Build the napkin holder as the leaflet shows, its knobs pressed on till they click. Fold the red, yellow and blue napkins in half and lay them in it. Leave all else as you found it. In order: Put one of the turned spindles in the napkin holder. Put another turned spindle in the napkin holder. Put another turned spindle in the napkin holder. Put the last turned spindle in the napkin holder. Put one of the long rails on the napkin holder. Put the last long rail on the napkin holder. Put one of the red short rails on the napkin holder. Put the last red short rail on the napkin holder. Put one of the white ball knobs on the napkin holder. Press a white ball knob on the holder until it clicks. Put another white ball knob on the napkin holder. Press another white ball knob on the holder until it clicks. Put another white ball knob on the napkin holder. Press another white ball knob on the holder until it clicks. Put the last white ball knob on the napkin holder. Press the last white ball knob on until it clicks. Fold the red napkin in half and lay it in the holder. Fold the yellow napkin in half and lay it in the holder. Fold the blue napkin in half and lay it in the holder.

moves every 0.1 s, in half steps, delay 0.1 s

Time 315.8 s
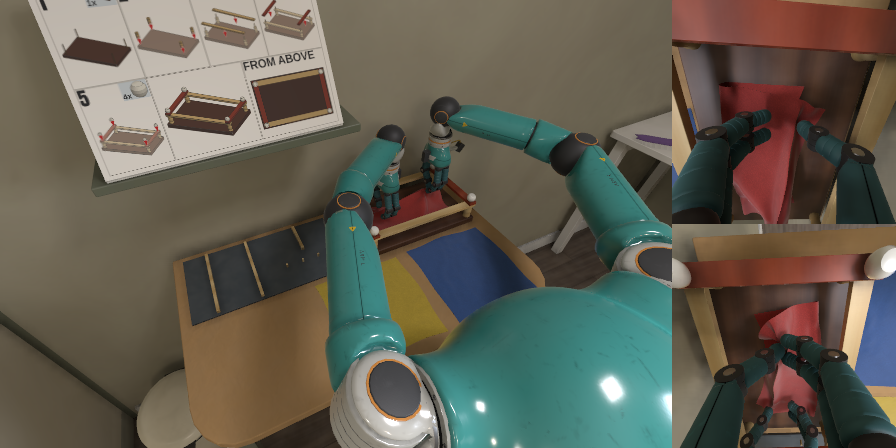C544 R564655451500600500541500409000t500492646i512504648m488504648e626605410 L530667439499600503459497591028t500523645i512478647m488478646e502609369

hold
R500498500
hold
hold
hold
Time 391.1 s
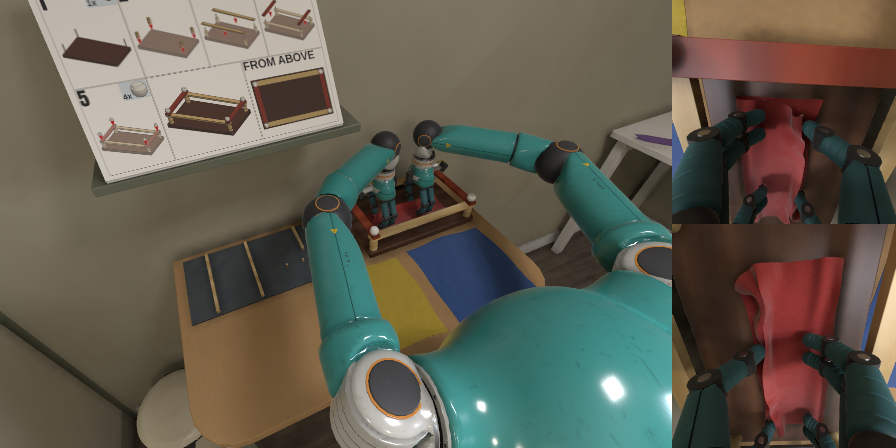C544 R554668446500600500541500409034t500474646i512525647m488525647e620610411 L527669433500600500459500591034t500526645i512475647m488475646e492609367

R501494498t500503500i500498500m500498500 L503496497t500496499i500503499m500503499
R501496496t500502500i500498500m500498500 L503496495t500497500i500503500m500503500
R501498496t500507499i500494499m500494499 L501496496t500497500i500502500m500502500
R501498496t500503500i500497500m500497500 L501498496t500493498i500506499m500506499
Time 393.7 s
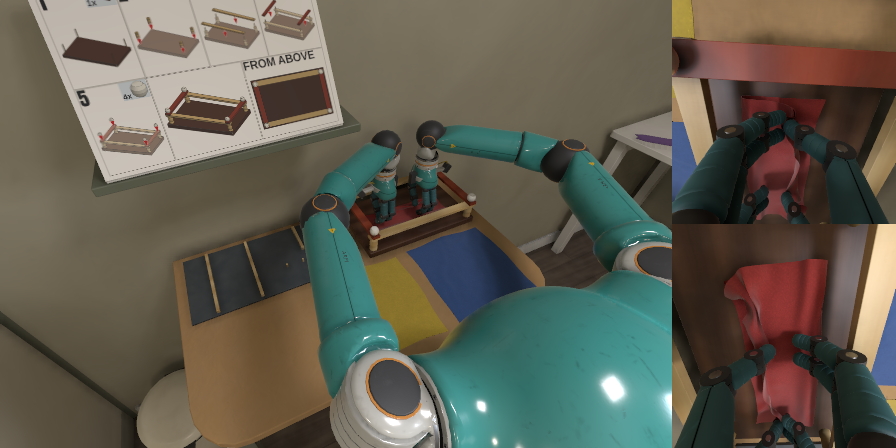C544 R555667443500600500541500409018t500482645i512517646m488517646e623609411 L527668432500600500459500591000t500508646i512495647m488495647e491608367

hold
Lt500496498i500504498m500504498
Lt500492497i500508497m500508497
Lt500489495i500510496m500510496
Lt500488494i500510495m500511495
hold
hold
Lt500488495
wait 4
L501496502504500501500
L501492502507500502500
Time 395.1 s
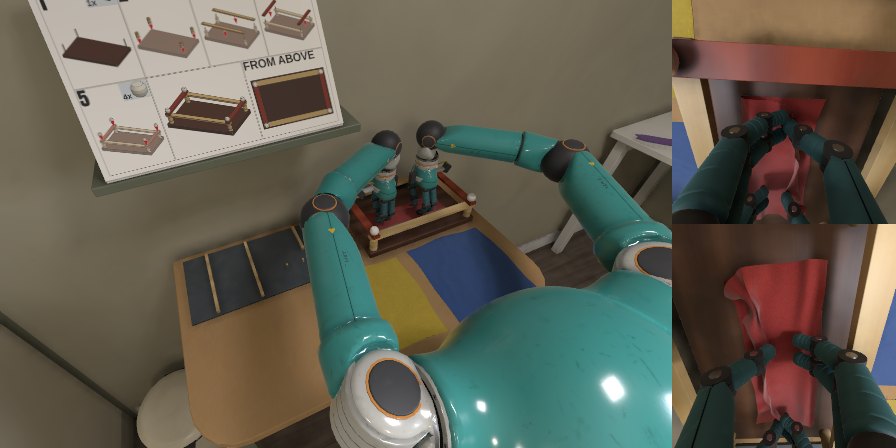C544 R555667443500600500541500409018t500482645i512517646m488517646e623609411 L527668432500600500459500591000t500507646i512497647m488496648e490608367

L500490500507500504500
L500492500507500504500
L501492502509500504500
L499492502509500504500
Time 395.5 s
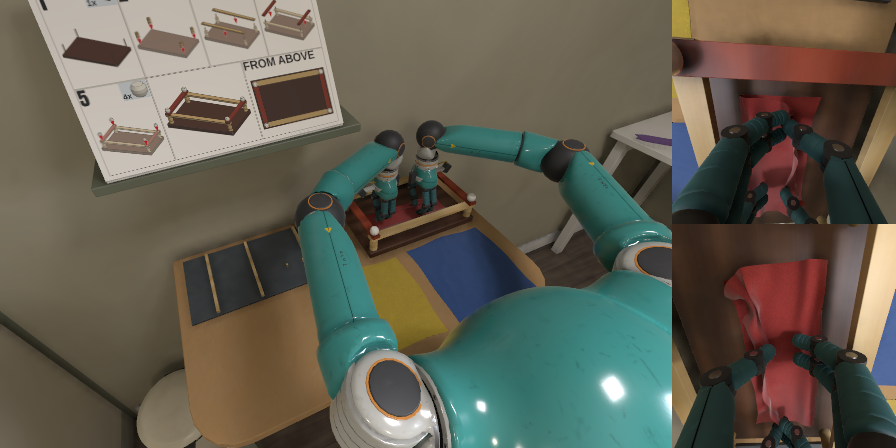C544 R555667443500600500541500409018t500482645i512517646m488517646e623609411 L527666433497600506459493591000t500507646i512497647m488496648e488606366

L499494502512500505500
L499496504514500505500
L499496504514500507500
L497496503514500507500
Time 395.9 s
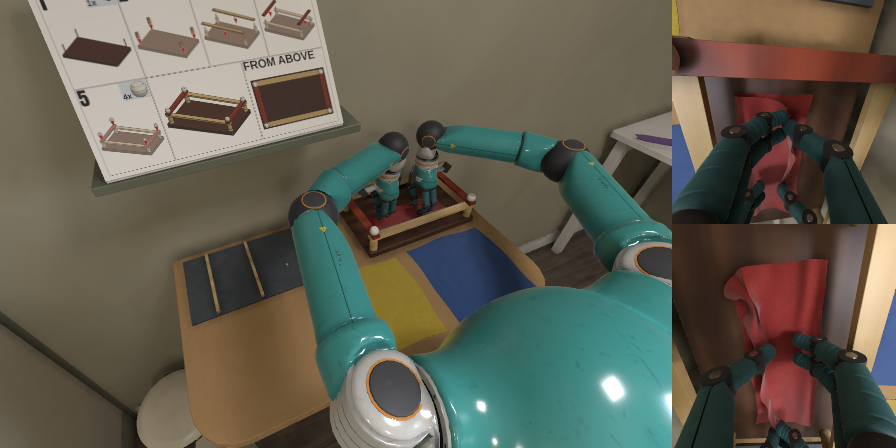C544 R555667443500600500541500409018t500482645i512517646m488517646e623609411 L527665434493599515460483590000t500507646i512497647m488496648e485604365

L499498502514500507500
L499498502516500506500
L499498504516500506500
L499496504514500505500
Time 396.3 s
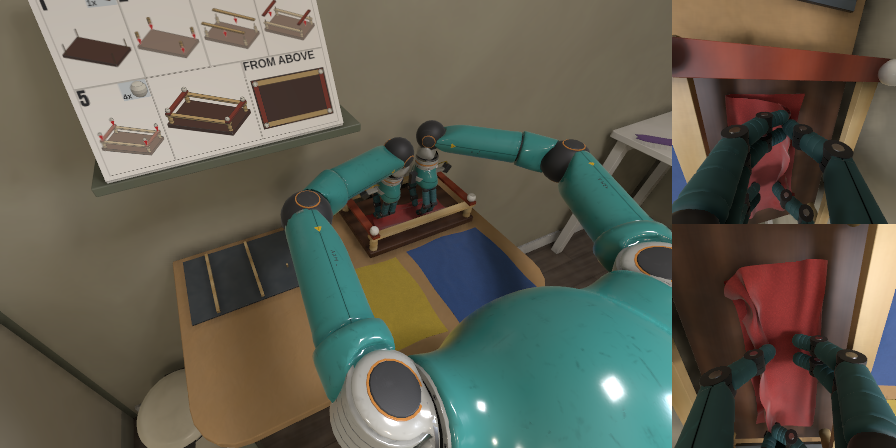C544 R555667443500600500541500409018t500482645i512517646m488517646e623609411 L526664434488596527461471587000t500507646i512497647m488496648e482603364

hold
L500500500502500501500
hold
L500500500
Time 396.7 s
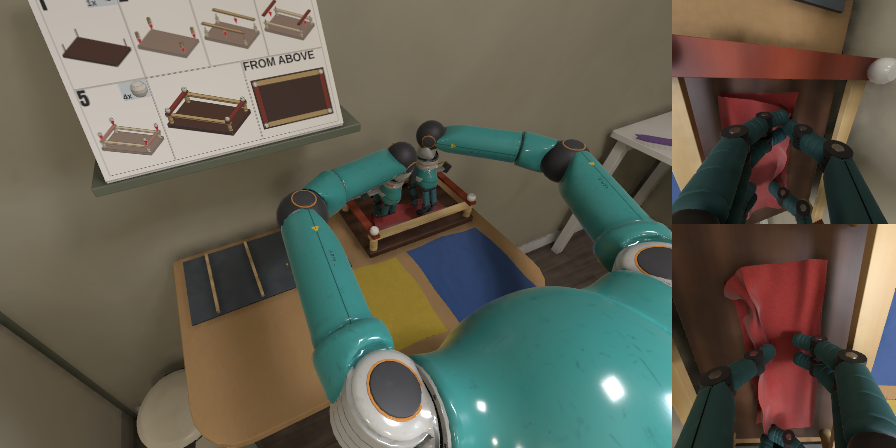C544 R555667443500600500541500409018t500482645i512517646m488517646e623609411 L526664435486594531462466586000t500507646i512497647m488496648e481603364

hold
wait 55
L498496501507500502500
L498490501512500507500
L499490502515500509500
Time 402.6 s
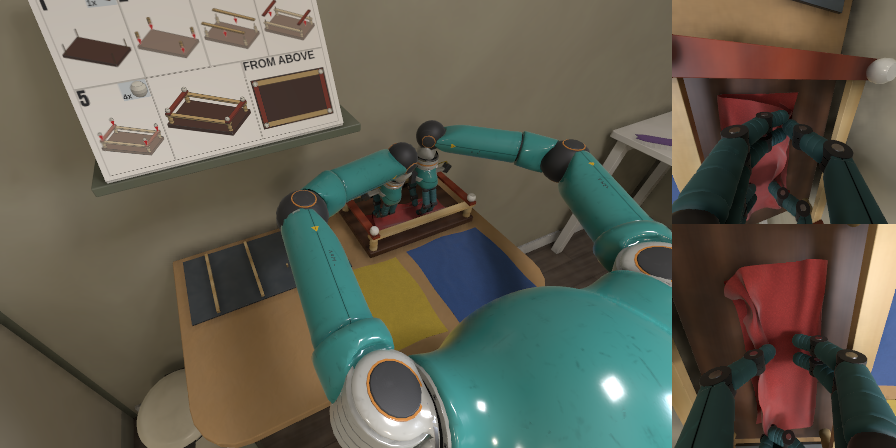C544 R555667443500600500541500409018t500482645i512517646m488517646e623609411 L526663435485593534462463585000t500507646i512497647m488496648e481602363

L499494504516500506500
L498498507516500506500
L496500507516500506500
L496502509516500506500
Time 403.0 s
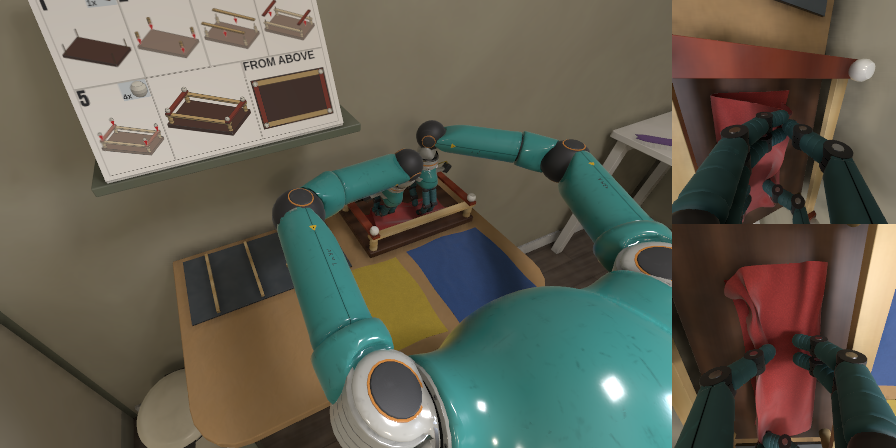C544 R555667443500600500541500409018t500482645i512517646m488517646e623609411 L525662436481588544464452580000t500507646i512497647m488496648e480601363

L496502507514500507500
L497504505510500506500
L499506502
L502508501500500500500
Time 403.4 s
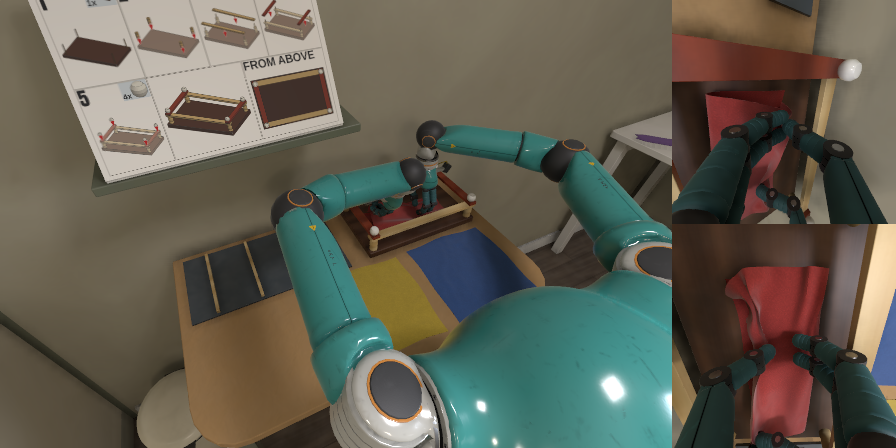C544 R555667443500600500541500409018t500482645i512517646m488517646e623609411 L524662438477582552467443575000t500507646i512497647m488496648e479601363

L502506499495500497500
L501506498
L501506498495500497500
L501506496491500496500
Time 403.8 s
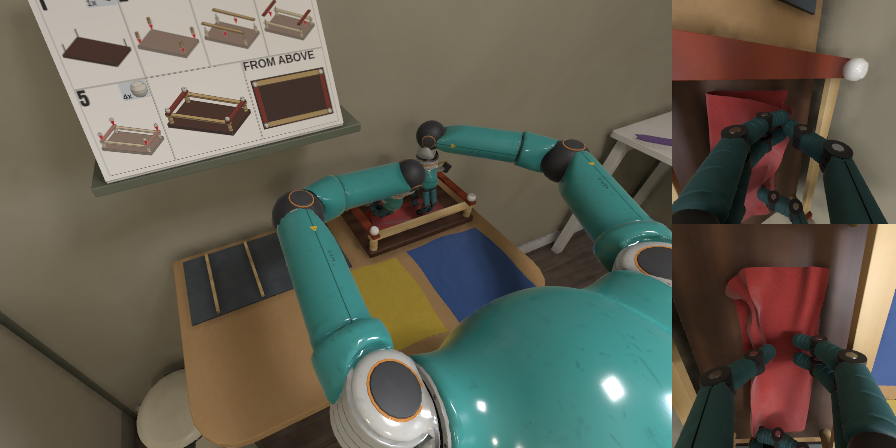C544 R555667443500600500541500409018t500482645i512517646m488517646e623609411 L525664438477583551466444576000t500507646i512497647m488496648e479602363

L503504495491500496500
L502504493491500496500
L502504493488500495500
L503502495488500495500
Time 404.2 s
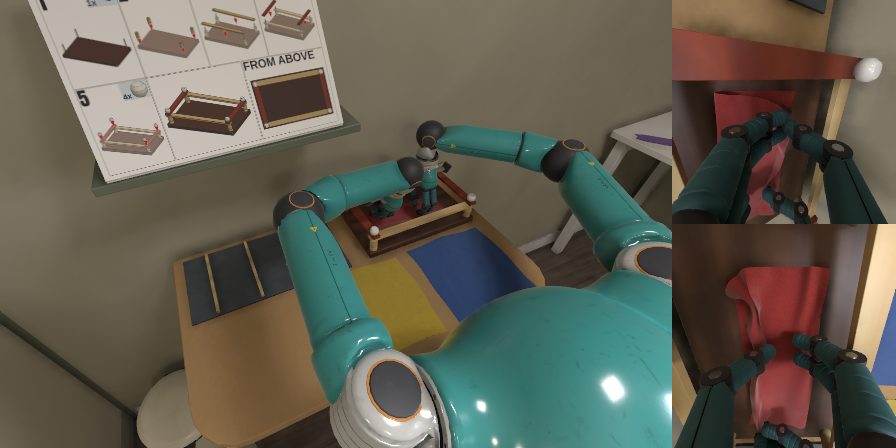C544 R555667443500600500541500409018t500482645i512517646m488517646e623609411 L525665437480587545465450579000t500507646i512497647m488496648e480603363

L503502495488500495500
L503504495486500493500
L501506496486500493500
L501506496486500493500
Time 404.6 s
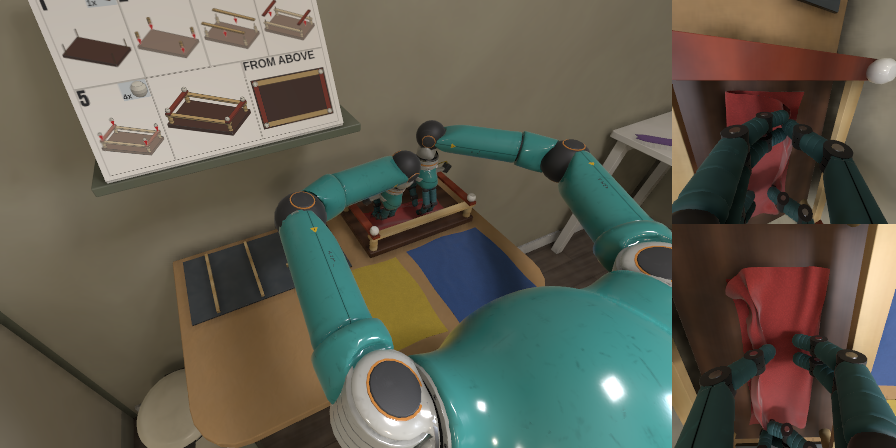C544 R555667443500600500541500409018t500482645i512517646m488517646e623609411 L526666435484592535462461584000t500507646i512497647m488496648e481604364

L501506496486500495500
hold
L500500500498500499500
L500500500
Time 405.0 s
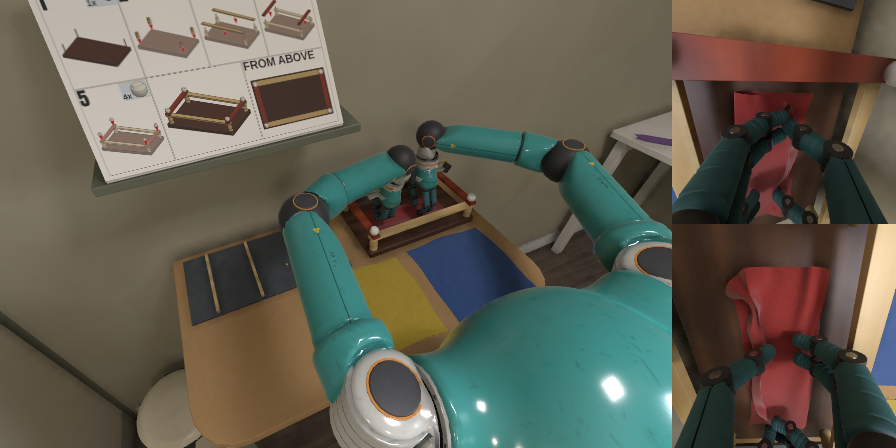C544 R555667443500600500541500409018t500482645i512517646m488517646e623609411 L526667434487595528461469587000t500507646i512497647m488496648e482605364

hold
hold
L501502498493500498500
L503504495488500495500
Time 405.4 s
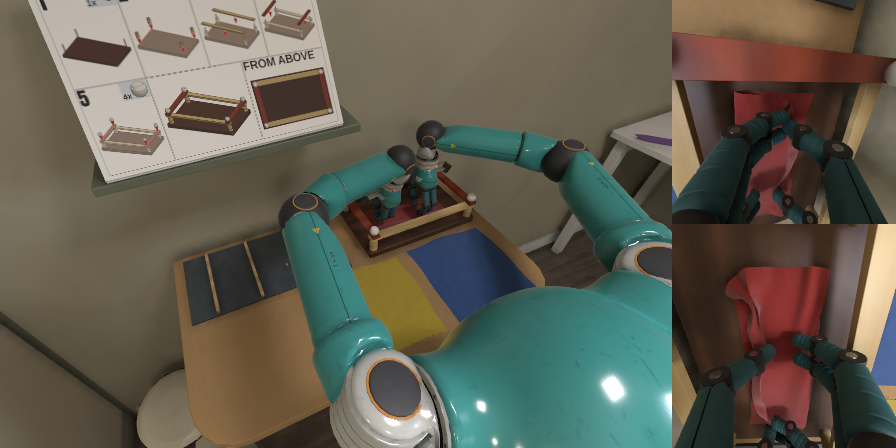C544 R555667443500600500541500409018t500482645i512517646m488517646e623609411 L526667434488596526461471587000t500507646i512497647m488496648e482605364

L503506495486500493500
L502506493484500494500
L502504493484500494500
L503502495486500493500
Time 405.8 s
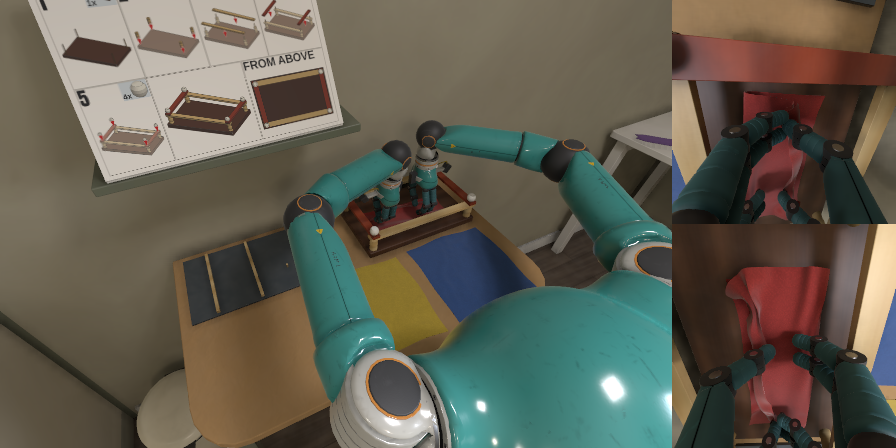C544 R555667443500600500541500409018t500482645i512517646m488517646e623609411 L527668433492598517460482590000t500507646i512497647m488496648e484606365

L504504493485500491500
L504504493483500492500i500509496
L502504493484500494500
L502504493486500495500
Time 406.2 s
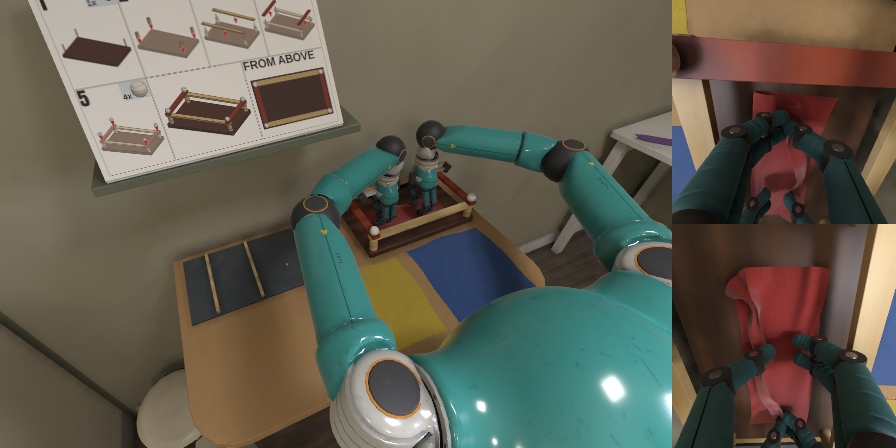C544 R555667443500600500541500409018t500482645i512517646m488517646e623609411 L528669431498600504459496591000t500507646i512497647m488496648e488608366

L501502496493500496500
L502500499498500499500
L500500500
hold
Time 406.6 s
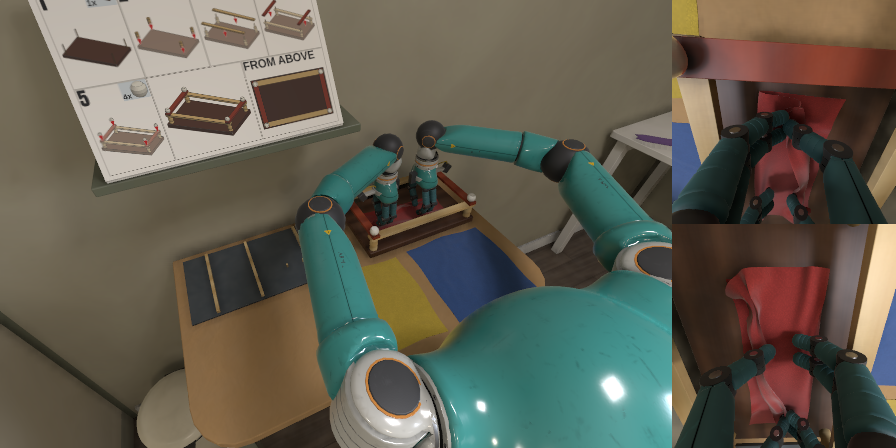C544 R555667443500600500541500409018t500482645i512517646m488517646e623609411 L528669430500600500459500591000t500507646i512497647m488496648e489609366

hold
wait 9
L499502502504500501500
L497504505507500502500
L498504507509500504500
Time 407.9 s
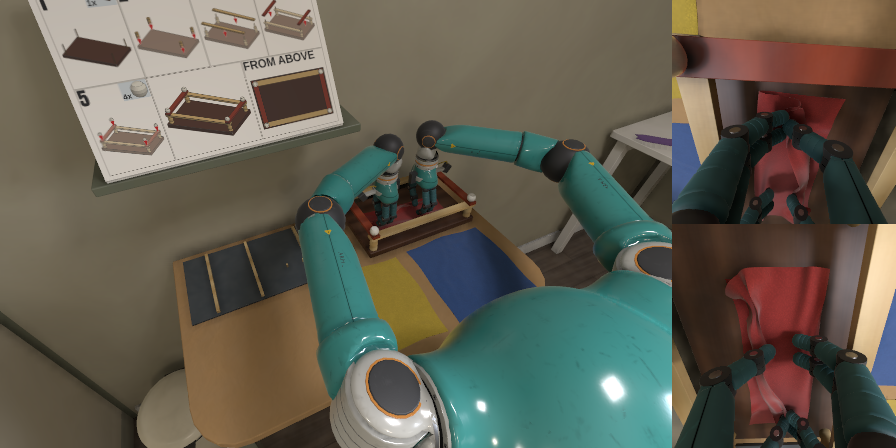C544 R555667443500600500541500409018t500482645i512517646m488517646e623609411 L528669430499600501459499591000t500507646i512497647m488496648e488608366

L496502507509500504500
L496500509509500504500
L496500509512500505500
L496500509512500505500
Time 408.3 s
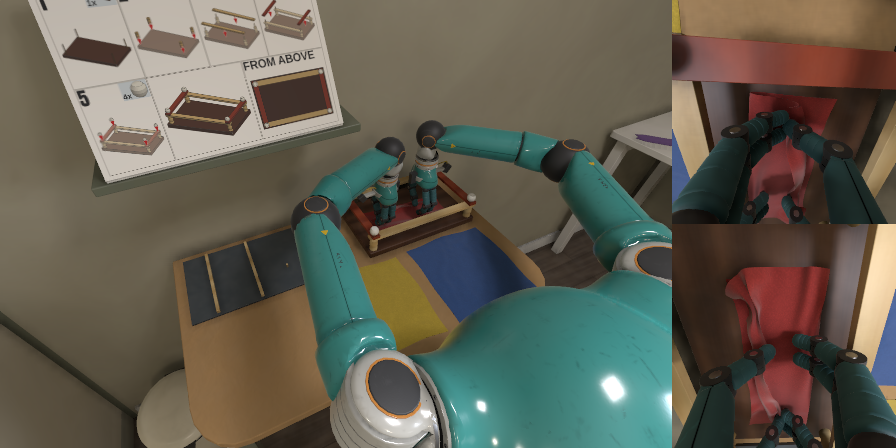C544 R555667443500600500541500409018t500482645i512517646m488517646e623609411 L527670432496600509459490591000t500507646i512497647m488496648e486608366

L496500509510500506500
L496500509510500506500
L498500507509500504500
L497500505507500502500
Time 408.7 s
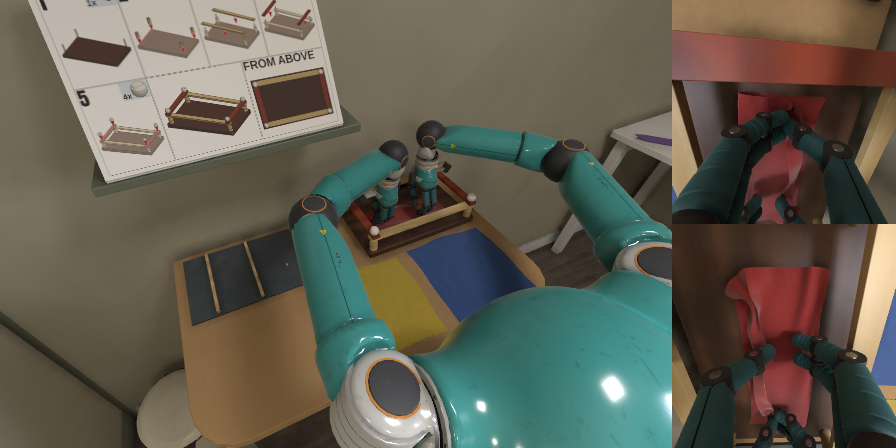C544 R555667443500600500541500409018t500482645i512517646m488517646e623609411 L526670434492598517460481590000t500507646i512497647m488496648e485607365

hold
hold
hold
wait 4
L499500502505500503500
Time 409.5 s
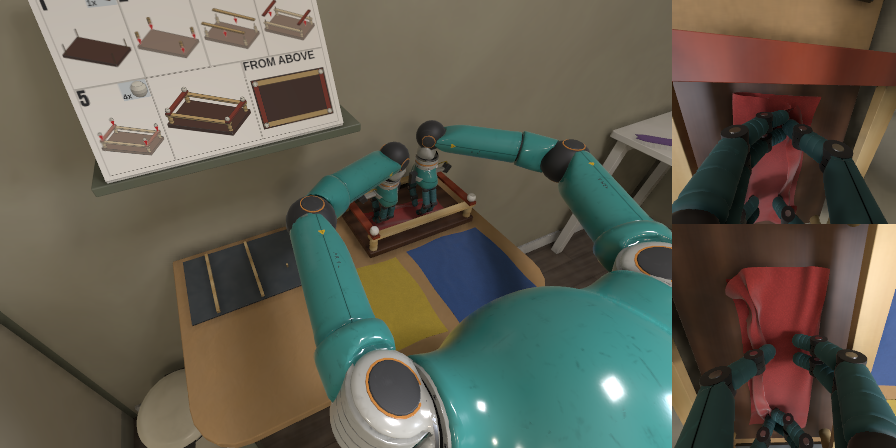C544 R555667443500600500541500409018t500482645i512517646m488517646e623609411 L526670435491598519460479589000t500507646i512497647m488496648e485607365

L498500507512500505500e493488498
L496500507514500505500
L496498507514500505500
L498500507512500505500
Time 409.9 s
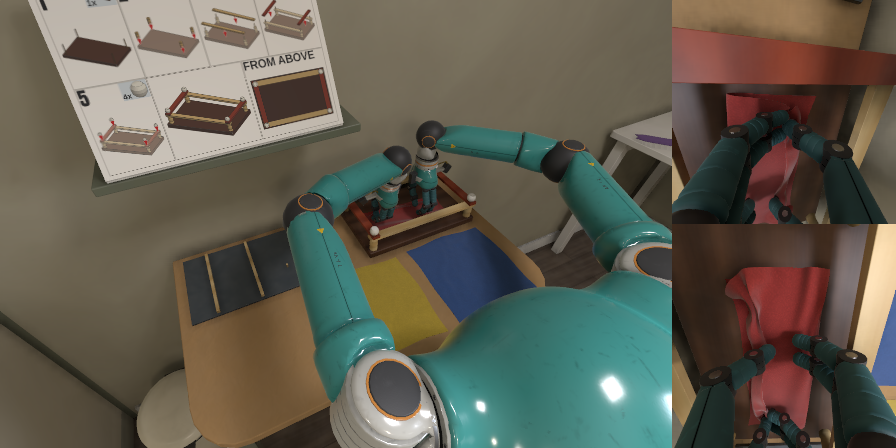C544 R555667443500600500541500409018t500482645i512517646m488517646e623609411 L525670437488595528461470587000t500507646i512497647m488496648e483605364

L498500507510500506500
L498500507509500504500
L498500507507500502500
L498500507507500502500
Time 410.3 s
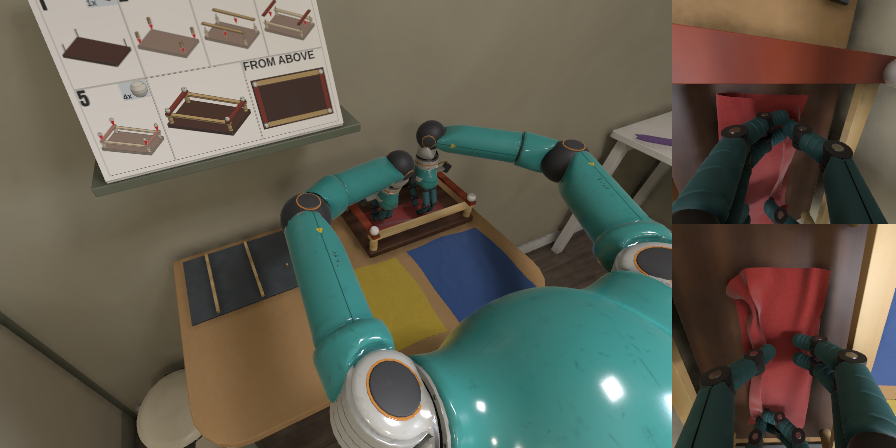C544 R555667443500600500541500409018t500482645i512517646m488517646e623609411 L525670438485593534462463585000t500507646i512497647m488496648e482605364

L498500507507500502500
L496500507505500503500
L497502505505500503500
L499502502
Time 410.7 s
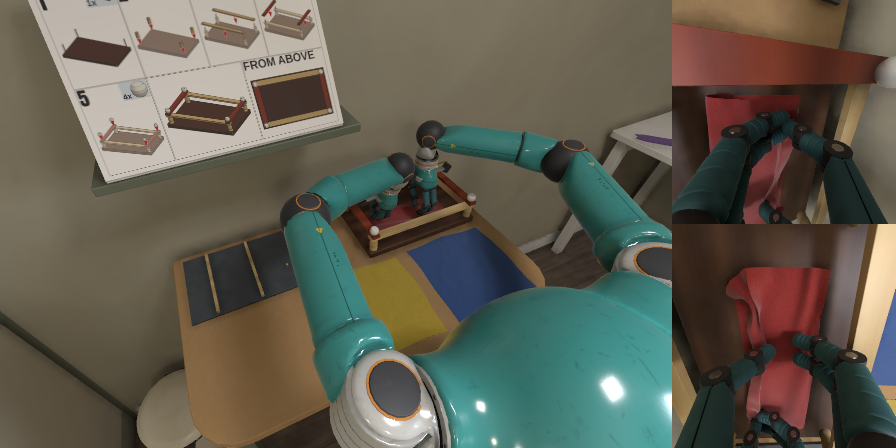C544 R555667443500600500541500409018t500482645i512517646m488517646e623609411 L524670440483591537463459583000t500507646i512497647m488496648e482605364

hold
hold
L500500500
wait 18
R501494504 L499500502495500497500
R502488506 L499500502490500494500
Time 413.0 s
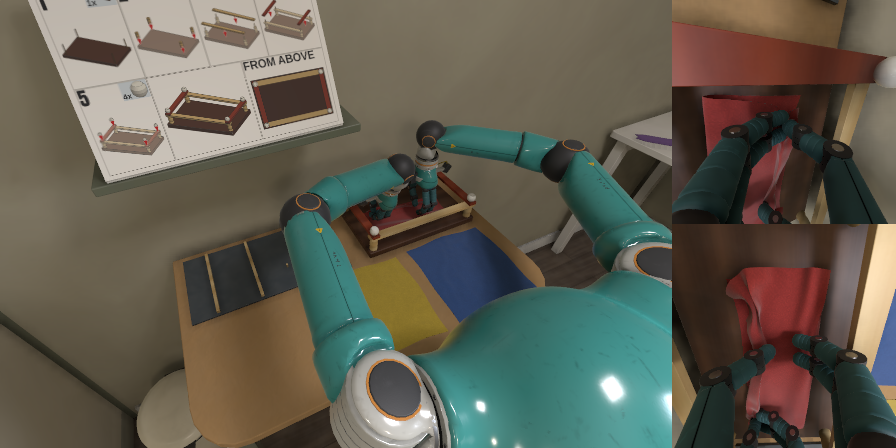C544 R555667443500600500541500409018t500482645i512517646m488517646e623609411 L524670440483591538463458583000t500507646i512497647m488496648e482605364

R500488508 L501500502488500495500
R501492510 L501500502488500495500
R504494514 L499500502488500495500
R504498515 L498500501486500495500
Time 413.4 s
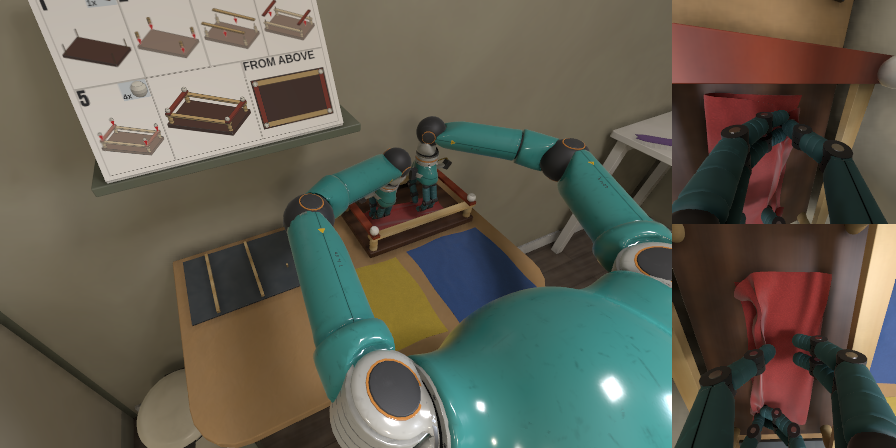C544 R556665445500600500541500409018t500482645i512517646m488517646e622608411 L524670440487595530461467586000t500507646i512497647m488496648e484606365

R504500515 L500500500486500495500
R504500515 L501500502488500495500
R504502514 L499502502488500495500
R502506508 L499502502488500495500
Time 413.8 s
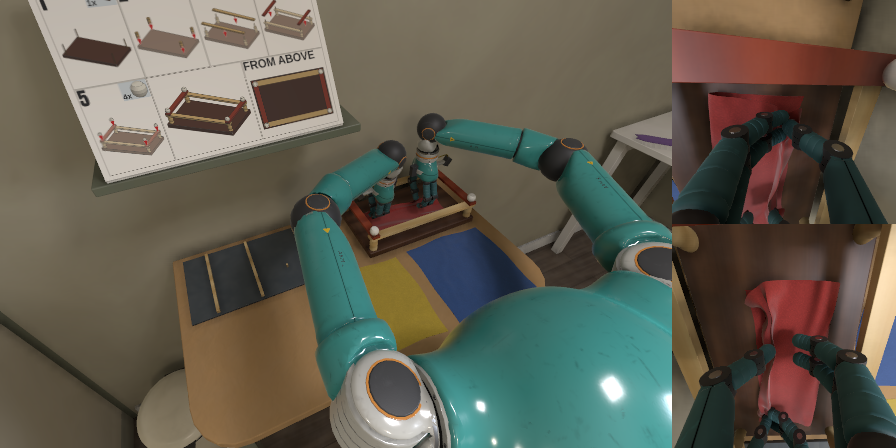C544 R557664449500600500541500409018t500482645i512517646m488517646e621609411 L524670440491597521460477589000t500507646i512497647m488496648e488607366

R501510504 L499500502488500495500
R501512502 L501500502488500495500
R500514500 L500502500488500495500
R500514500 L498502501488500495500
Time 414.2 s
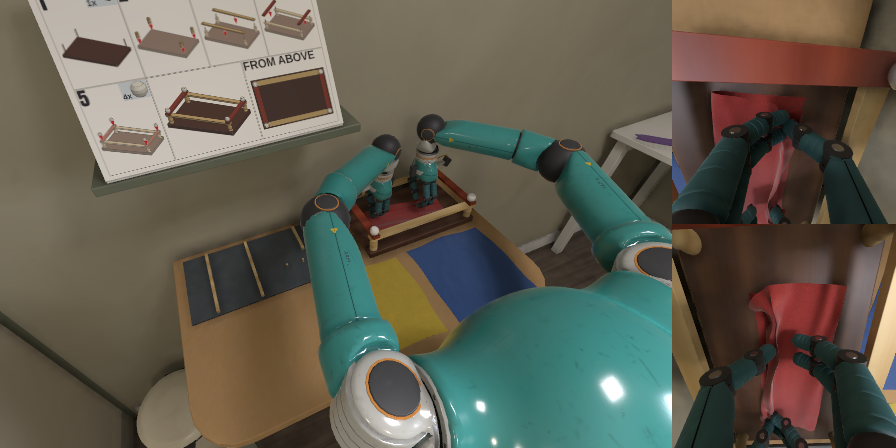C544 R557667450500600500541500409018t500482645i512517646m488517646e621610411 L524670440495599511459487591000t500507646i512497647m488496648e493609367

R500512500 L499502502488500495500
R500510500 L501502502490500494500
R500508500 L500502500493500498500
R500506500
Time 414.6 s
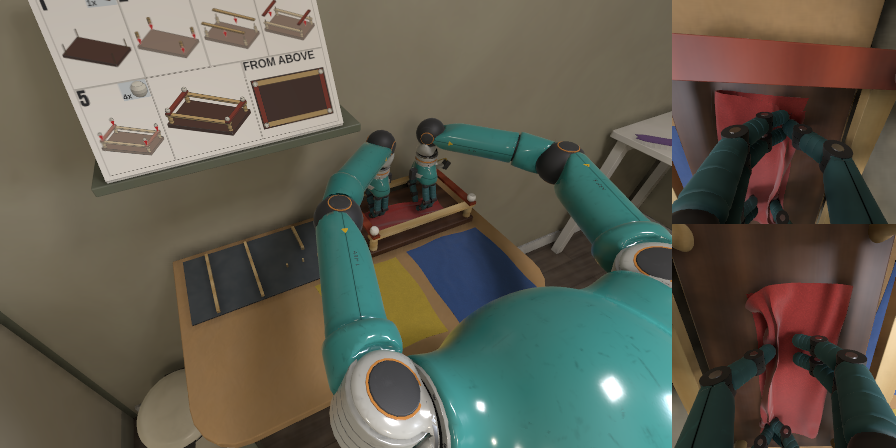C544 R557669450500600500541500409018t500482645i512517646m488517646e621611411 L524671440499600504459496591000t500507646i512497647m488496648e498610368

R500504500 L500502500
R500504500 L500504500
R500504500 L500506500
R500504500
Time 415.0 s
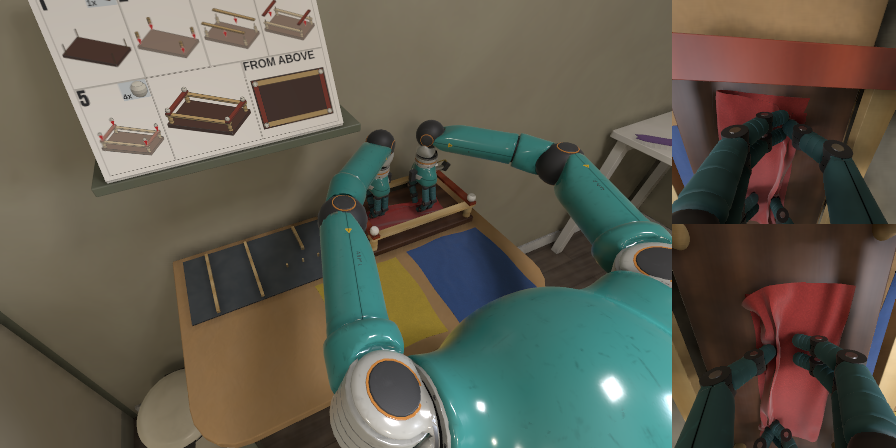C544 R557670450500600500541500409018t500482645i512517646m488517646e621611411 L524671440499600503459497591000t500507646i512497647m488496648e499610368

hold
hold
hold
Rt500489500i500509500m500509500 L499504498t500491496i500507497m500508496
Rt500482500i500514500m500514500 L501504496498500499500t500498497i500499498m500500497
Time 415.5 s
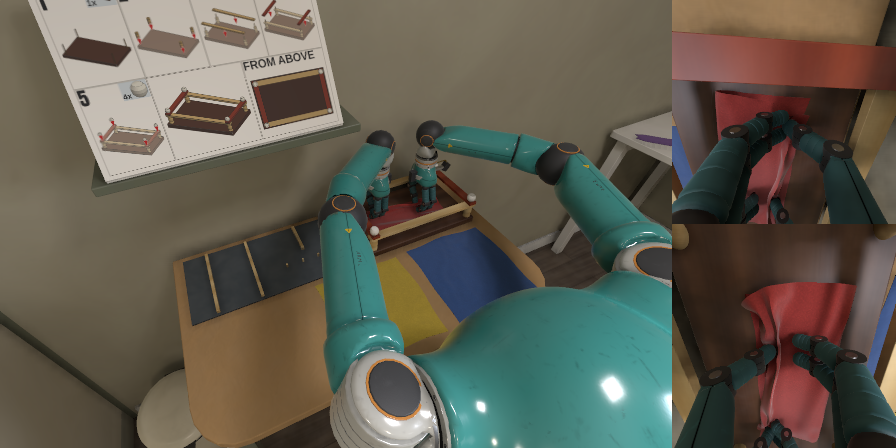C544 R557670450500600500541500409018t500482645i512517646m488517646e621611411 L524671440499600503459497591000t500507646i512497647m488496648e499610368

Rt500480500m500514500 L503504495t500507499i500491499m500491499
R500504500t500484500m500511500 L503504495498500499500t500510499i500488499m500489499
Rt500489500i500504500m500508500 L503502495498500499500t500511500i500487500m500488500
R501502498t500496500i500503500 L501502496496500499500t500509501i500489501m500490501
